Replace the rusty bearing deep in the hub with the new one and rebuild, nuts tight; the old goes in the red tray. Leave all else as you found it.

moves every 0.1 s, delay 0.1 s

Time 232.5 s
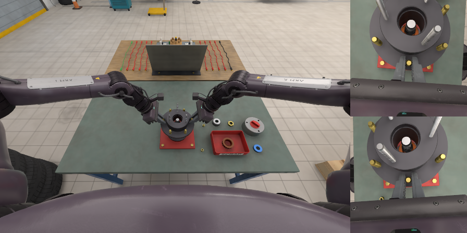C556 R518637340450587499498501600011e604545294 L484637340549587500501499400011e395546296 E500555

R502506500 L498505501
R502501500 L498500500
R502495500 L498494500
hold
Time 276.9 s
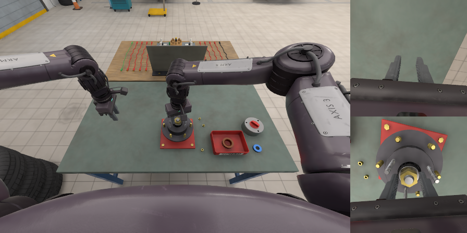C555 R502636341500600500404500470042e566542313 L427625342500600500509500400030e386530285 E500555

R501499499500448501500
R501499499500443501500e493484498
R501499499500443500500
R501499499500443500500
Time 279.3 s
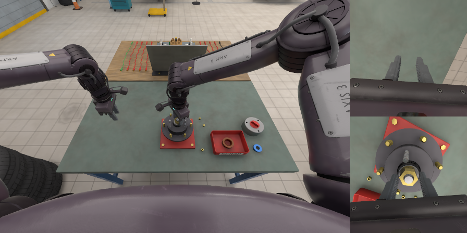C555 R502636342500600500441500581042e557523310 L427625342500600500509500400030e386530285 E500555

R501499498500494500460
R501500499
R501500499500501500462
hold
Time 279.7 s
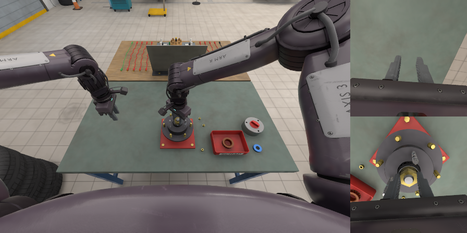C555 R502635341500600500426500567031e556522309 L427625342500600500509500400030e386530285 E500555

R502500499500513500500
R502500499500535500500
R502500499500550500500
R502500499500555500500
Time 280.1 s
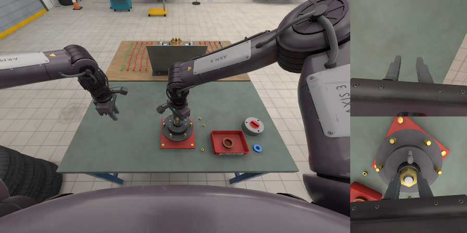C555 R502635342500600500445500584031e558524310 L427625342500600500509500400030e386530285 E500555

R502500499500556500500
R502500498500556500500
R502500498500555500500
R502500498500555500500
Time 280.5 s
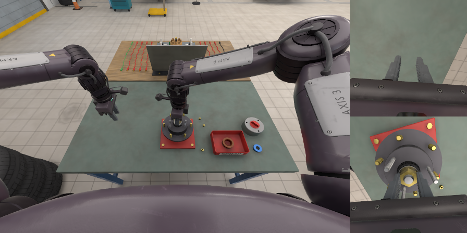C555 R502636341500600500526500596031e562532312 L427625342500600500509500400030e386530285 E500555

R502500498500556500500
R502500498500556500500e501514502
R502500498500555499500e499506501
R502500498500555499500e497504501
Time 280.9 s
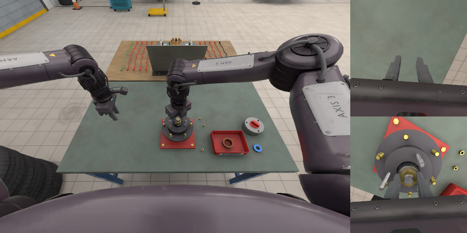C555 R502635341499600500590501544031e565538312 L427625341500600500509500400030e386530285 E500555

R502500498500556500500e496504501
R502500498500556500500e496504501
R502500498500555499500e494501501
R501500498500555500500e495502501
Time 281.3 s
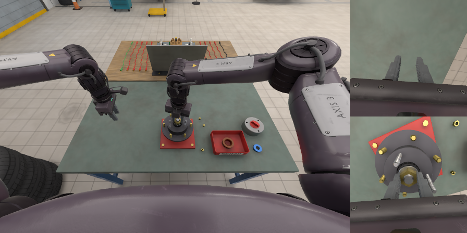C555 R502636342499600500593501462031e566539313 L427625341500600500509500400030e386530285 E500555

R501500498500556500500e497498500
R501500498499556500500
R501500498499555500500e496503501
R501500498500555500500e497497500
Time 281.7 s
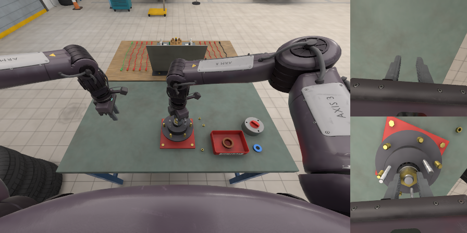C555 R502635342500600501533501406031e566540313 L427625342500600500509500400030e386530285 E500555

R501500498500543500500e495496500
R501500498499522500500
hold
R502500498500504500500
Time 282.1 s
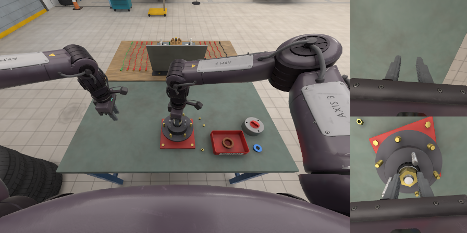C555 R502636341500600500478500403033e565538313 L427625342500600500509500400030e386530285 E500555

hold
hold
R501500498500503500510
R501500498500503500509
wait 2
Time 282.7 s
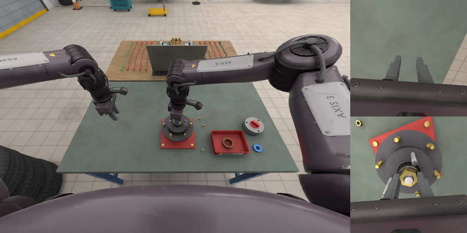C555 R502636341500600500477500403033e565538313 L427625341500600500509500400030e386530285 E500555

hold
R501499500
R501492500
R501480499
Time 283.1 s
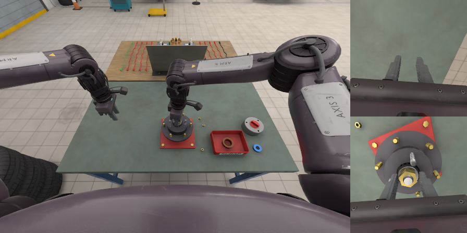C555 R502636341500600500474500403042e565538313 L427625342500600500509500400030e386530285 E500555

R501470498500500500516e500479496
R502465498e498471494
R508471497500499500500e504476493
R520485495500498500500
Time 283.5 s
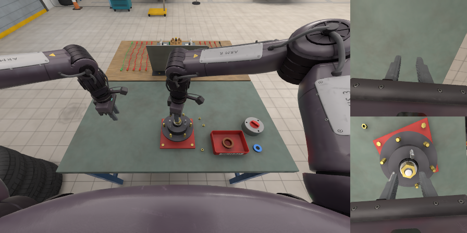C555 R502624341500600500474500403042e565530311 L427625342500600500509500400030e386530285 E500555

R535498492500498500500
R549507490500498500500
R557513487500497500500
R560516485500497500500e546505481
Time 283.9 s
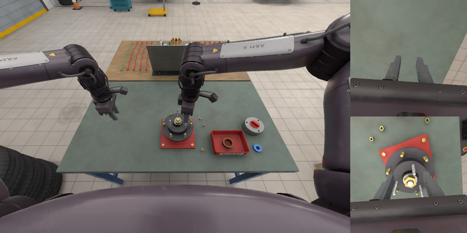C555 R516622338500600500477500403058e579527307 L427625342500600500509500400030e386530285 E500555

R559517485500498500500e544506478
R558518486500498500500e544513475
R558520486499498500500
R559521486499498500500
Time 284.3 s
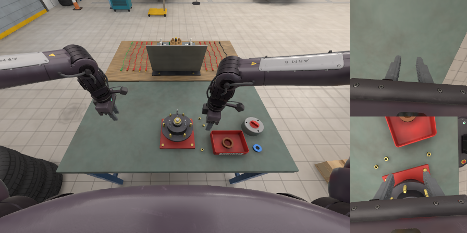C555 R541630333500600501481501402058e600531296 L427625342500600500509500400030e385530285 E500555

R558521487500498500500
R558522486500498500500
R557522486500498500500e529523463
R557522487501498499500e526527461
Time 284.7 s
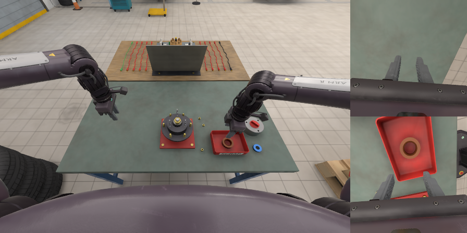C555 R567639327499600500484500401058e616537281 L427625342500600500509500400030e385530285 E500555

R557523487500498499500e520522465
R556523487500498500500e514518469
R555524487500498500500
R553524487500497499500
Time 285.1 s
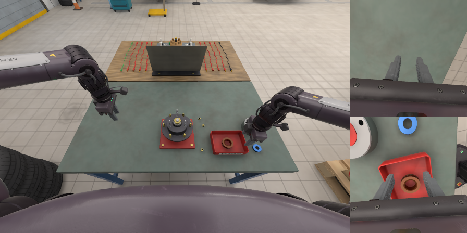C555 R592650322499600500487500401058e625548264 L427625342500600500509500400030e385530286 E500555

R544521490501497499500
R531518492501498500500
R518512495500498500500
R507504498
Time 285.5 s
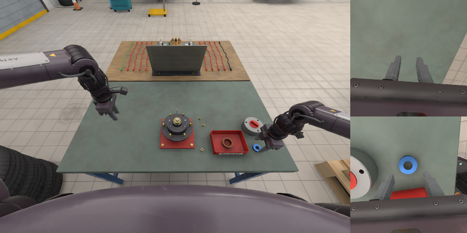C555 R611660317499600500491500400058e627551256 L427625342500600500509500400030e385530286 E500555

hold
hold
hold
hold
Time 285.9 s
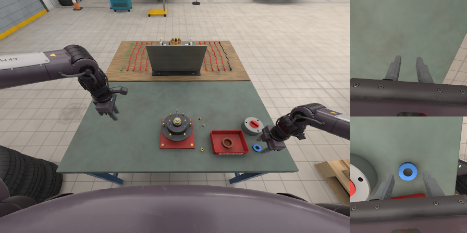C555 R614661317500600500492500400058e627551256 L427625342500600500509500400030e385530285 E500555

hold
R498499499
R497499500
hold
R499499499
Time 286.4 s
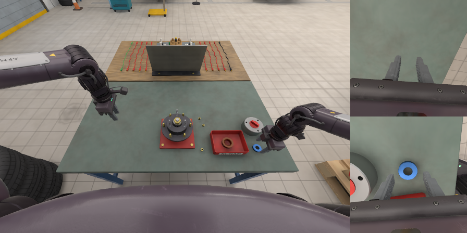C555 R613661317500600500492500400058e627551256 L427625342500600500509500400030e385530286 E500555

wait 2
R500506499
R501516500
R501519500
R500516499
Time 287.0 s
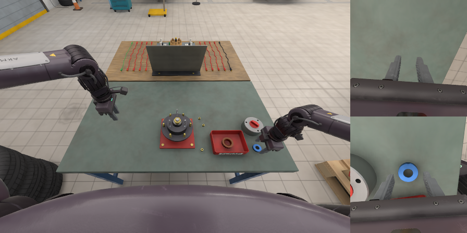C555 R613665317500600500492500400058e627552258 L427625342500600500509500400030e385530286 E500555

R499509498
hold
hold
R500499499501500500460
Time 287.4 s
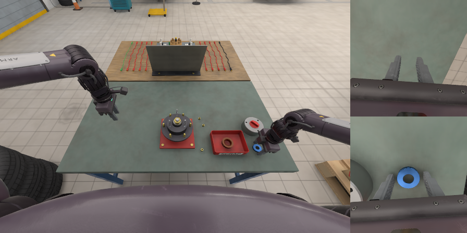C555 R613670317500600500492500400058e626553260 L427625342500600500509500400030e385530285 E500555

R500499500500500500460
R499499499500500500460
hold
R499499499500500499460
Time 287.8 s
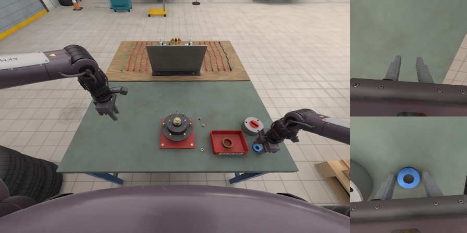C555 R613670317499600500492500400047e626553260 L427625342500600500509500400030e385530286 E500555

R500499499500500499490
R500499499500500500490
R500499499500500500490
hold
